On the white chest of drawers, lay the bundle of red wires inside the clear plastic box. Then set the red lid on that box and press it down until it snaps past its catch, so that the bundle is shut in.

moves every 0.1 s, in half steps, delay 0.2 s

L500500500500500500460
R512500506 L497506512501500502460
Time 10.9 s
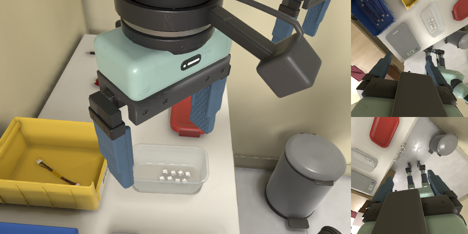C545 R557569376500600500575500566094e630513358 L498557299500600500575500566094e566508269

R529500516 L491516529504498505460
R551500530 L482530557509496509480
R570500543 L477544584511494512500
R584500551 L469556607515494517500
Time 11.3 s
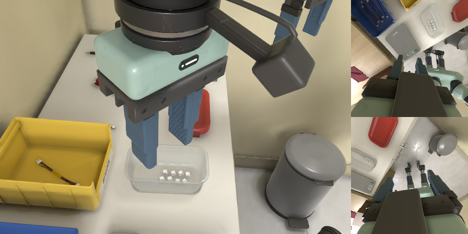C545 R559570377500600500575500566094e631513359 L498558301499600501575500566034e566508269

R590500553 L465564619516492518500
R584500548 L463566626517492520500
R571500540 L461566627517492520500
R548500529 L461566627518492522500
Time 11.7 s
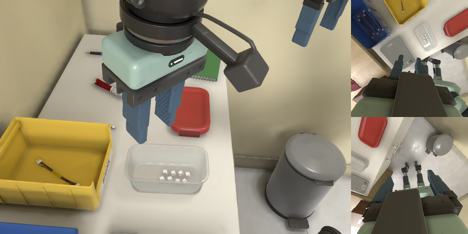C545 R571570384500600500575500566094e641509362 L493566316491599508572501569034e563509272

R527500517 L461566630520492520500
L462568629520492520500
L461568630520492520500
L462566629518492522500
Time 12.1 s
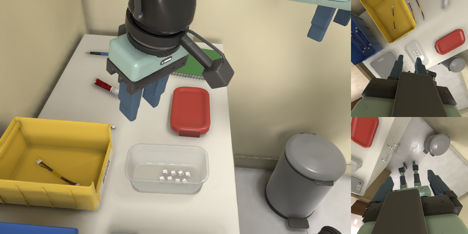C545 R579570389500600500575500566094e649508363 L487576336480597516569502572034e558512278

L459566628518492522500
L459564628518492522500
L459566628518492519500
L459564628518492519500
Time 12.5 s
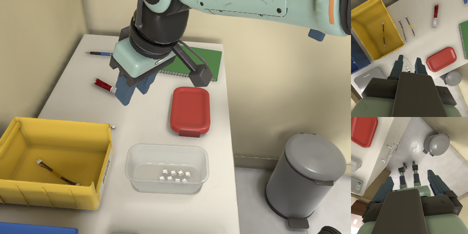C545 R579569389500600500575500566094e649508363 L482586355470592523566503575034e552518287

L461564630518492522500
L461562630518490522500
L461562630518490522500
L462560624518492522500
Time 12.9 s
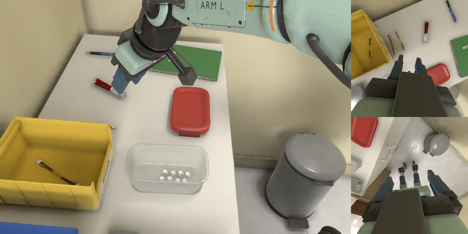C545 R579569389500600500575500566094e649508363 L476596374460586530562502578034e547526300

L462556619517492520500
L467548605515494517500
L474536583511494515500
L481524556508496511500
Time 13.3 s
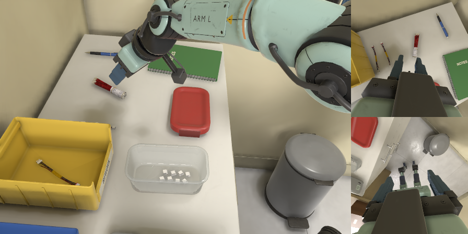C545 R579570389500600500575500566094e649508363 L470605393450579536558501581034e545537314

hold
hold
hold
hold
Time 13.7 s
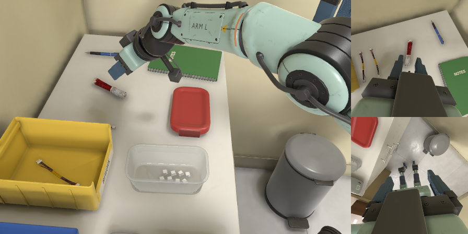C545 R579570389500600500575500566094e649508363 L468609402445575538557500582034e545547323

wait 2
L502518499
L502540499
L497568502499498498500
L489584505
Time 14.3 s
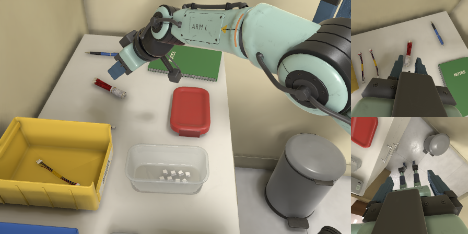C545 R579570389500600500575500566094e649508363 L467610402445574538557500582034e546547323

L481584511
L475572516
L476552518
L478538514
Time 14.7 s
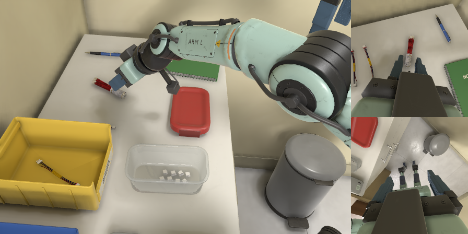C545 R579570389500600500575500566094e649508363 L466620403445575537556500583034e544554326

L484524509
hold
L497506502
L500500503500500500478
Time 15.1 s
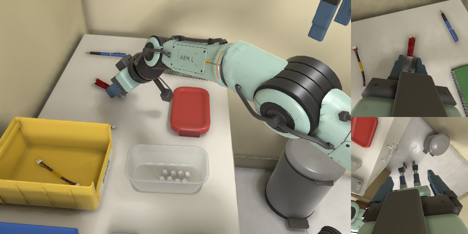C545 R579570389500600500575500566094e649508363 L463627405445575537556500583034e543564329

L501500502
hold
hold
hold
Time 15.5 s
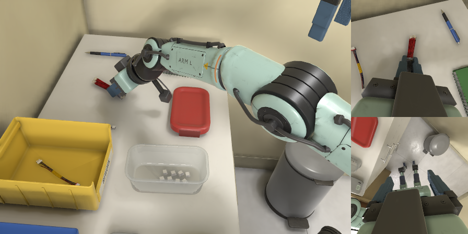C545 R579569389500600500575500566094e649508363 L462628405445575537556500583017e543566329

L500500500500500500493
L500500500500500500504
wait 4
L505482496
L510462493
L516432488500494500500
L522412479500488497500
L531396465499480496500
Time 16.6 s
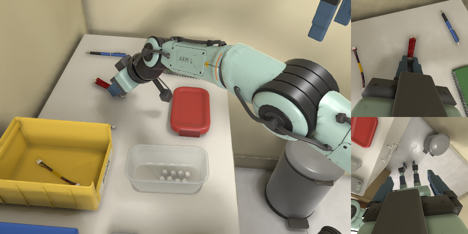C545 R579570389500600500575500566094e649508363 L463626405445575537556500583017e543564328

L541390451499476496500
L553398430496472495500
L560416409496470495500e552370450
L567442392498468494500e555376440
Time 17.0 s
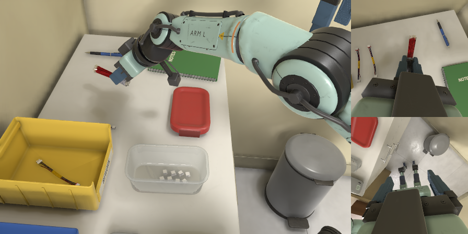C545 R579570389500600500575500566094e649508363 L467612401443575533549499587017e547549326

L571466380498470494500e556388435
L573486373498470494500e556400435
L573498368498472494500
L574502367498472494500
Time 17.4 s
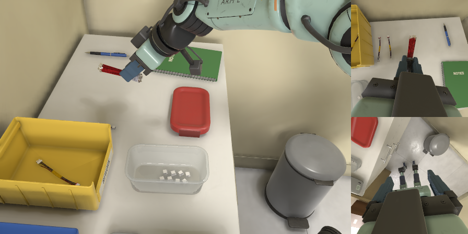C545 R579570389500600500575500566094e649507363 L476601387441577523535499594017e555530318

R500500500 L574506367498474494500
L575506369496474495500
L574506370496474495500
L572506374496474495500
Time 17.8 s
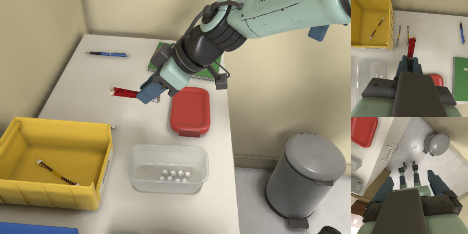C545 R579570389500600500575500566094e649507363 L487601367440579514522499598017e563517308

L566506383499476496500
L554506404499480496500
L542504428498486497500
L526504457
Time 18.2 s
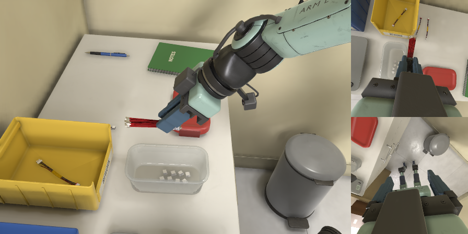C545 R579570389500600500575500566094e649507363 L498601348441580505509500600017e567510295

L514502478
L506500491500498500500
L502500496
hold
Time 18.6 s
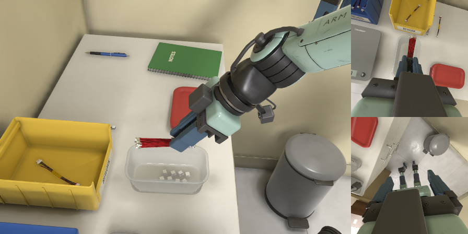C545 R579570389500600500575500566094e649507363 L503602339441581501503500600017e568508288

L500500500
hold
hold
L500518500
L500536500
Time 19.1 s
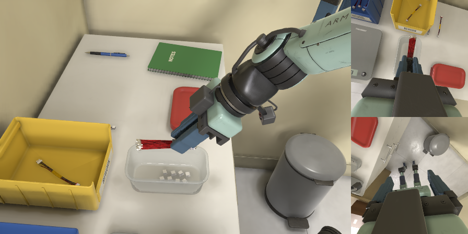C545 R579570389500600500575500566094e649507363 L503602338441581501502500600017e568508288

L500560497
L500576497
L500588497
L502590496
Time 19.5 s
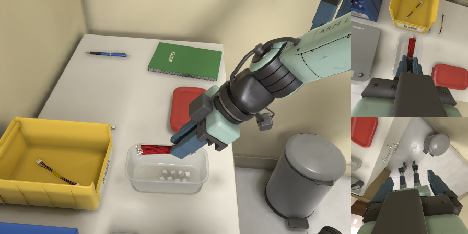C545 R579569389500600500575500566094e649507363 L503607339441581501502500600017e568508291

L500580497
L502566496500500500500
L502550499
L502540499500500500511
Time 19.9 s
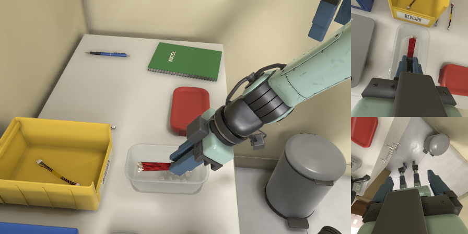C545 R579570389500600500575500566094e649507363 L503620338441581501502500600017e567512302

hold
hold
L500506500
hold
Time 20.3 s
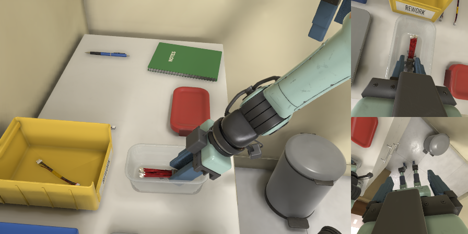C545 R579570389500600500575500566094e649507363 L503626338441581501502500600028e567515309

hold
hold
hold
hold
L500478500
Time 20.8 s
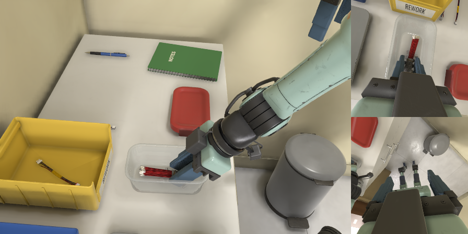C545 R579570389500600500575500566094e649507363 L503627338441581501502500600028e566516309

L500456500
L501432502499506498500
L501422502495512496500
L502422503493524493500
L504426505487534489500
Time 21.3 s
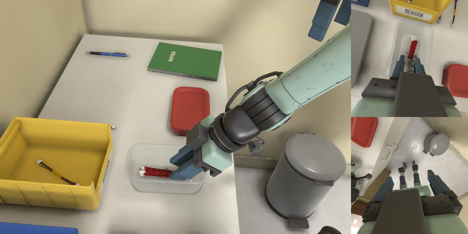C545 R579570389500600500575500566094e649507363 L504622338441581501503500600028e567513305

L507434510485542486500
L509444516484546485497
L510452525484546485500
L513462532483548483500
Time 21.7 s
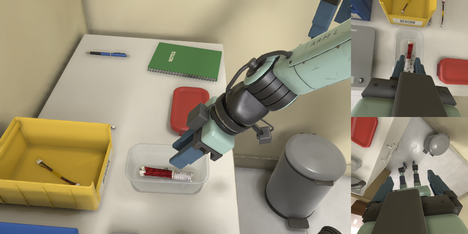C545 R579570389500600500575500566094e649507363 L504610339446584505517505598028e567509291

L517470540481548484500
L518480546481548484500
L522490554482548486500
L525498561484548485500
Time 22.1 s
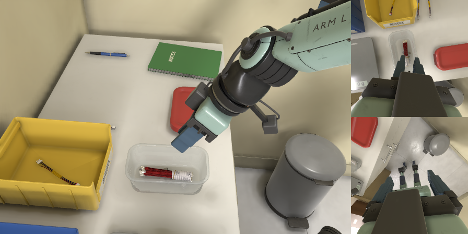C545 R579570389500600500575500566094e649507363 L505604342453588509537510592025e566508286

L525504566484546485500
L528508569484546485500
L528510569484546485500
L528510569483548483500
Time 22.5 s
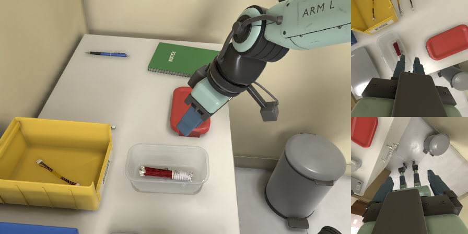C545 R579569389500600500575500566094e649507363 L509603351464593511562514577025e565510290

L529510570483548483500
L528510569483548483500
L528510569484546485500
L528510569484546485500
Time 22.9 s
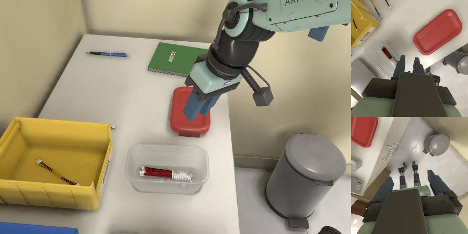C545 R579569389500600500575500566094e649507363 L513604360474596510578515561025e562513298

L528508569484546485500
L528508569484546485500
L526508567484546485500
L526508567484546485500
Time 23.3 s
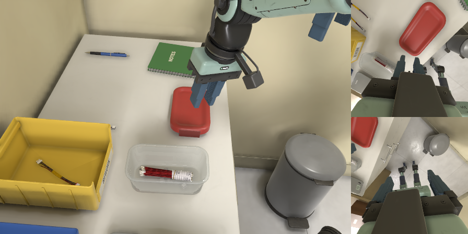C545 R579569389500600500575500566094e649507363 L518605372485599506593512536025e560519308

L526510563484546485500
L523508560485542486500
L521508549486536488500
L515506538491526491500
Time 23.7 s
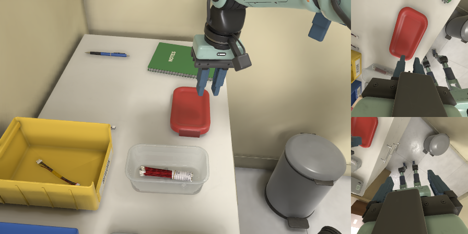C545 R579569389500600500575500566094e649507363 L522607382494600500599506512025e558527318

L511504522495516494500
L505502511498508497500
hold
hold
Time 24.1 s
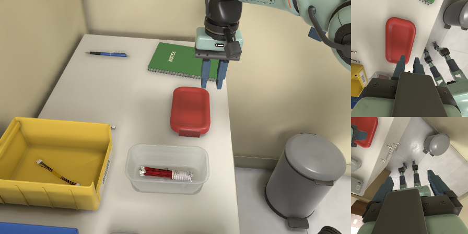C545 R579570389500600500575500566094e649507363 L524608389499600494600501495025e557535326

hold
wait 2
L498520501
L497542500
L497572500
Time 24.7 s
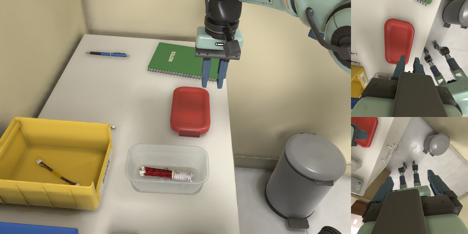C545 R579570389500600500575500566094e649507363 L525608389500600494600500494025e557536326

L498586497
L499584498
L499568498
L499552498
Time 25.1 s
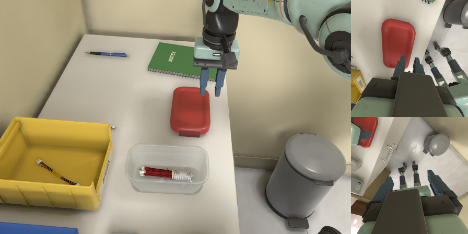C545 R579570389500600500575500566094e649507363 L524614389500600494600500494025e556538327

L499538498
L502524499
hold
L500506500500502500500
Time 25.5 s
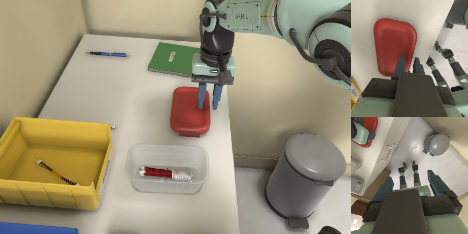C545 R579570389500600500575500566094e649507363 L524624389500600494600500494025e555541329

L500502500
L500502500500502500484
hold
hold
